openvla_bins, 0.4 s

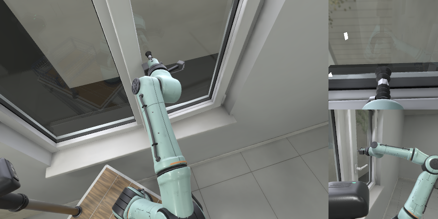R -61 -214 673, -34 -76 55, 25 49 84, 0. Camera 1987, -5 -56 -83

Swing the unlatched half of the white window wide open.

149 173 97 127 114 106 0
